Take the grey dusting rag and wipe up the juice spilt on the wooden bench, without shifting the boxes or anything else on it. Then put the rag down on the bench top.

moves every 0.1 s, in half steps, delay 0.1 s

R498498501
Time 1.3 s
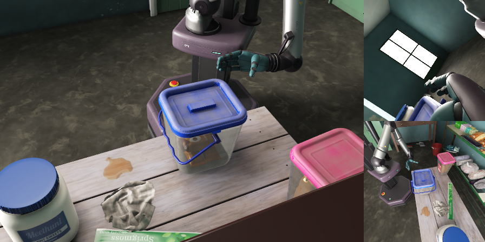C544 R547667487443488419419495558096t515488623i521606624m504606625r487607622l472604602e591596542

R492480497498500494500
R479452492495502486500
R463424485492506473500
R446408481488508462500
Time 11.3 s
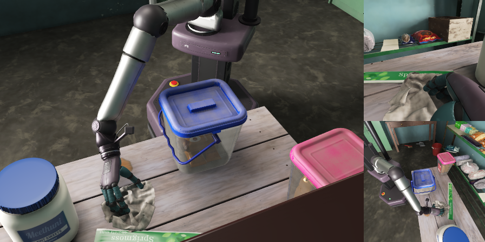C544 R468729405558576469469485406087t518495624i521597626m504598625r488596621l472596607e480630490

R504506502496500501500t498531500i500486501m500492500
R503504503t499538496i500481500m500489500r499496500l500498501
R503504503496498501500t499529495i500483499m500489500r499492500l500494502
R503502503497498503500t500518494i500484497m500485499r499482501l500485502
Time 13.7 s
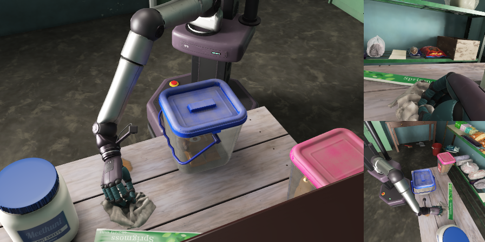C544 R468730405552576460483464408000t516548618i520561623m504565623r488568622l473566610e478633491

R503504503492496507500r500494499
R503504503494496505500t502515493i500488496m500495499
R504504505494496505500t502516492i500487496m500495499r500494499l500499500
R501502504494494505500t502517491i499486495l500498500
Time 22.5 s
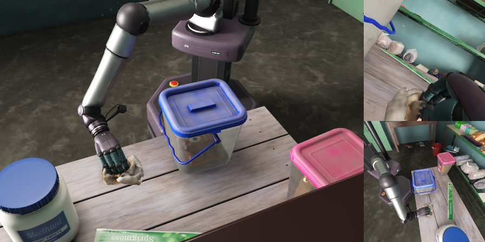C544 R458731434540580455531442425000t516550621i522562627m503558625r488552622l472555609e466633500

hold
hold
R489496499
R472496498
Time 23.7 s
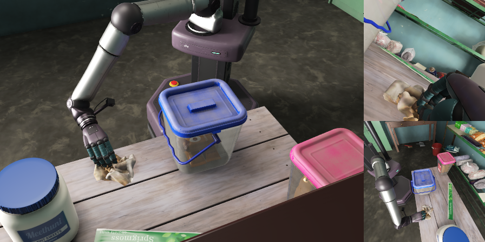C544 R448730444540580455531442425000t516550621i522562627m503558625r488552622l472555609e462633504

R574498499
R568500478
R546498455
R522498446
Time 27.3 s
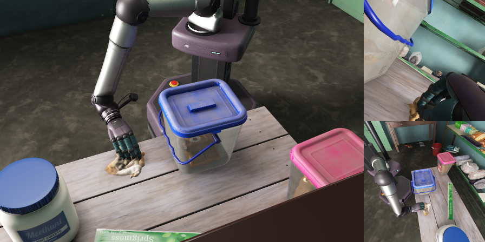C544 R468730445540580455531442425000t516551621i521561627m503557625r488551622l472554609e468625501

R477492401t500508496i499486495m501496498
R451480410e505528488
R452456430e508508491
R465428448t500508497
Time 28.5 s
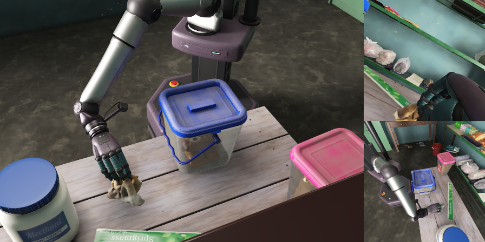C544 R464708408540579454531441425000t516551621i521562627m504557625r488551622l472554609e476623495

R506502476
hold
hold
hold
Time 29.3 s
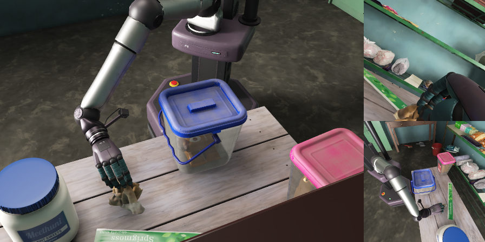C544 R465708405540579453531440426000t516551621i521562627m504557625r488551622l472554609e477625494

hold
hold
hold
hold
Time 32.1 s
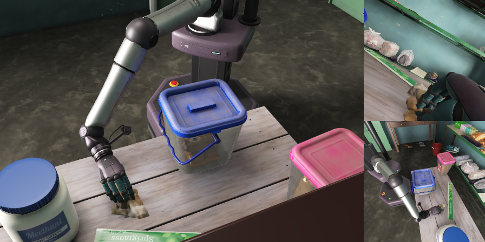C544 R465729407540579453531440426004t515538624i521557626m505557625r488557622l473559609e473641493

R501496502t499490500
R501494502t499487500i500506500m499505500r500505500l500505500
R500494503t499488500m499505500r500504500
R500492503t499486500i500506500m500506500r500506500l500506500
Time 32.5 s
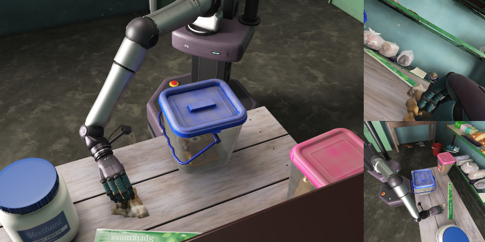C544 R465728407540579453531440426017t515530623i521562625m504562625r488562622l473564609e473641493

R500490503t499488501i500504500
R501486502t499487501i500506500m500506500r500506500l500506500e507490496
R500484500t500489501
R500480500t500488500i500505500m500506500r500505500l500505500
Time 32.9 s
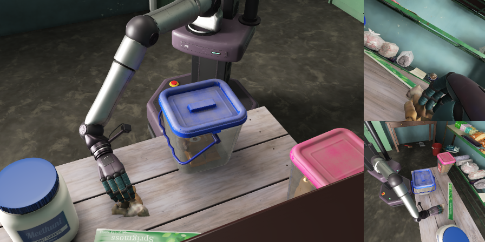C544 R465727407540579454531440426033t514520624i521568625m504568625r488569622l473571610e474639493

R498476501t500491500
R500470503t500492500i500505500m500505500r500505500l500505500
R497460508t500501500
R492448512i500506500m500505500r500506500l500506500
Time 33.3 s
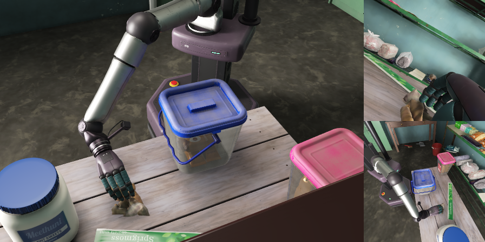C544 R465723407540579454531440426048t515511624i521573625m504574625r488574622l473576610e474635493

R488434516t500505500
R483424523t500500501i500506500m500506500r500506500l500506500
R479414531e506428519
R473404539t500496500i500505500m500506500r500505500l500505500e505422524
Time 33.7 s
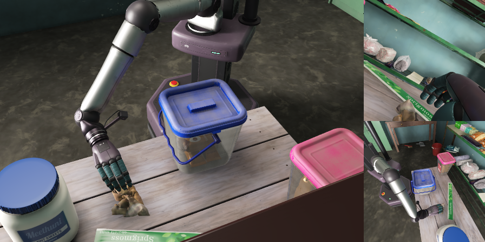C544 R462711410540579453531440426051t515513624i521580625m504580625r488580622l473582610e474625496

R470400542e507424526
R469402543t500495500i500505500m500505500r500505500l500504500
R475420535t500490500i500510500m500509500r500510500l500506499
R481440527
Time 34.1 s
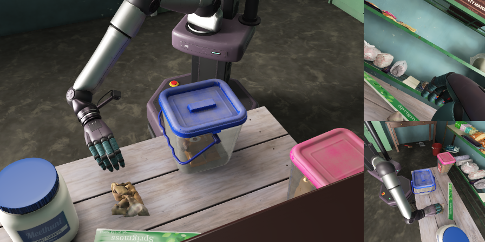C544 R457696417540579453531440426063t515508624i521586625m504586625r488587622l473589609e475613500

R488466516l500505498
hold
R498494504
hold
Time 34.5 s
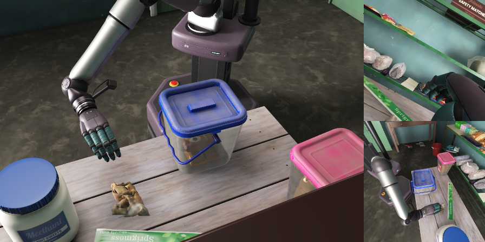C544 R456692419540579453531440426075t515502624i521592625m504592625r488593622l473590609e475610502

hold
hold
hold
hold
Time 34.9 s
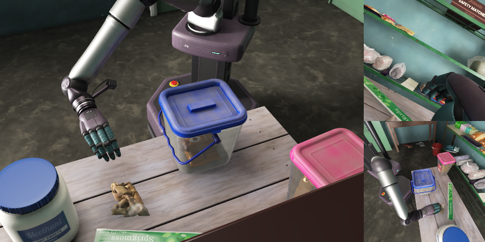C544 R456692419540579453531440426075t515502624i521592625m504592625r488593622l473590609e475610502

hold
hold
hold
hold
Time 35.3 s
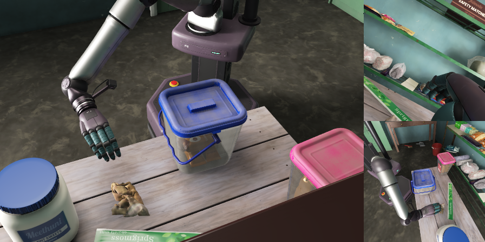C544 R456692419540579453531440426075t515502624i521592625m504592625r488593622l473590609e475610502

hold
hold
hold
hold
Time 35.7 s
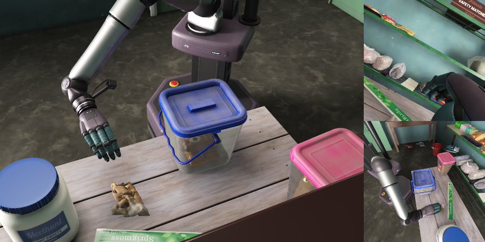C544 R456692419540579453531440426075t515502624i521592625m504592625r488593622l473590609e475610502

hold
hold
hold
hold
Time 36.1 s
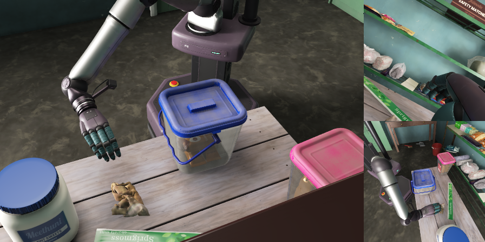C544 R456692419540579453531440426075t515502624i521592625m504592625r488593622l473590609e475610502

done
